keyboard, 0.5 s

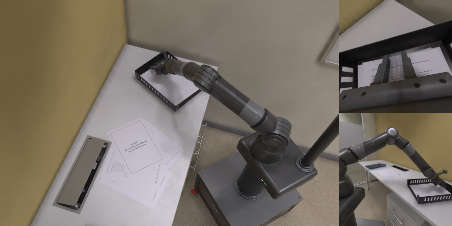R -24 1555 1372, -54 62 57, 73 1 69, 28. Camera 1599, 3 83 55, 100 -4 0

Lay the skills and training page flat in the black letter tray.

> d37 r89 s37 z39
